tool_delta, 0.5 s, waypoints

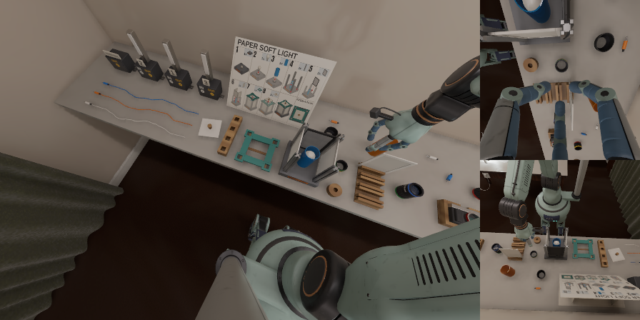R 449 477 241, -1 100 -1, 81 2 58, 34, tips 0 -25 147, 22 13 147, -21 13 147. Base. Camera 702, 0 93 36, 100 0 0

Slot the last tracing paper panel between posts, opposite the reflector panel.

R402606522498499435501t500500500i500500500m500500500 B500500500
